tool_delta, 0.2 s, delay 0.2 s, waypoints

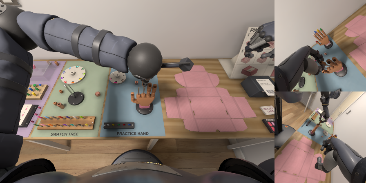R 409 267 320, 0 100 0, -100 0 8, 14, tips 17 26 106, 17 67 108, 6 43 74, -10 40 66, -21 39 60. L 29 357 292, 0 100 1, 0 1 -100, 10, tips 16 -34 124, 24 -59 125, 6 -59 125, -10 -42 59, -22 -40 54. Base. Head 0 56. Camera 589, 0 83 56, 100 0 0

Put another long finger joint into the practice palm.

R499500500500500500501t499500500i500499500m500501499r500500500l500500500 L500500550499500500490t499494499i499504499m500501500r500501501l501500501
